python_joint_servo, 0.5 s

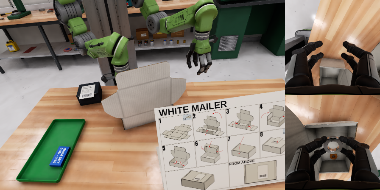R joints -19 -14 38 85 126 140 -27, 422 -82 119, 0 -1 -100, -99 14 0, 30, tips 19 -21 145, 18 25 146, -18 29 146, -18 -25 146. L joints 13 -18 53 79 116 152 -77, 440 283 171, -1 0 -100, 100 0 -1, 52, tips 19 34 147, 18 -34 146, -18 -34 146, -18 34 147. Torso joints 823. Base. Camera 999 -190 601, -74 23 -63, 38 92 -10
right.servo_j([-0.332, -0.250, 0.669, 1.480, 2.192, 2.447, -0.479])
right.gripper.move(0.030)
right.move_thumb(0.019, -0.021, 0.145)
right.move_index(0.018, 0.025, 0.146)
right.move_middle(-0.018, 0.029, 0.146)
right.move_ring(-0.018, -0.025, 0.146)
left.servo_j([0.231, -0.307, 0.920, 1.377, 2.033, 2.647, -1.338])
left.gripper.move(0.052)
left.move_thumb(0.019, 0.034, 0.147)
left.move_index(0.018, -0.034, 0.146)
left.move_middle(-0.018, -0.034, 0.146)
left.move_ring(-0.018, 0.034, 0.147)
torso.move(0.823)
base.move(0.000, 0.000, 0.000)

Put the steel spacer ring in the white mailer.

right.servo_j([-0.484, -0.065, 0.462, 1.373, 2.360, 2.208, -0.203])
right.gripper.move(0.015)
right.move_thumb(0.019, -0.007, 0.140)
right.move_index(0.019, 0.003, 0.139)
right.move_middle(-0.017, 0.006, 0.138)
right.move_ring(-0.017, -0.001, 0.137)
left.servo_j([0.231, -0.308, 0.921, 1.379, 2.033, 2.647, -1.339])
left.gripper.move(0.053)
left.move_thumb(0.019, 0.035, 0.147)
left.move_ring(-0.018, 0.035, 0.147)
